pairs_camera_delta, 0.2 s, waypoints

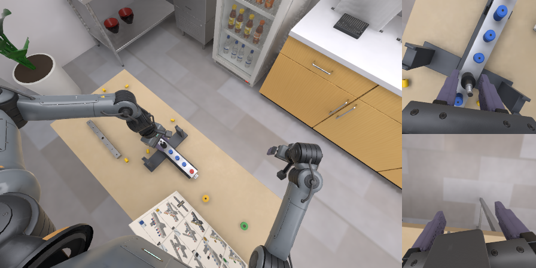R 351 101 736, 9 18 98, 90 41 -16, 94. L -175 48 779, 23 46 86, -45 83 -33, 38. Base. Head 26 69. Camera 1686, 0 -36 -93

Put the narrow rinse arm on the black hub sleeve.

R: position x=+0 y=+0 z=+0 | L: position x=-8 y=-8 z=-13 rotation rx=+0.0 ry=-1.4 rz=-3.8 grip=+4 | base forward=+0 left=+0 turn_left=+0.0
